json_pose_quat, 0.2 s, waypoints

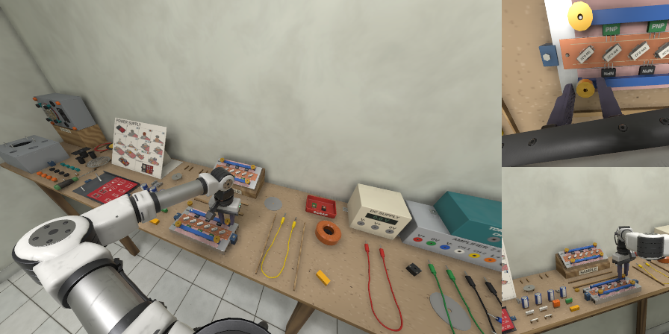R 688 -37 56, 1 0 -100, 45 89 0, 32. Base. Camera 255 -22 636, 78 -21 -59, -25 -97 0
{"arm": {"position": [0.688, -0.037, 0.056], "rotation": [0.003, 0.233, 0.972, 0.001], "gripper": 0.032}, "base": [0.000, 0.000, 0.000]}

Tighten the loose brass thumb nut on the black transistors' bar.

{"arm": {"position": [0.688, -0.037, 0.057], "rotation": [0.003, -0.007, 1.000, 0.001]}}
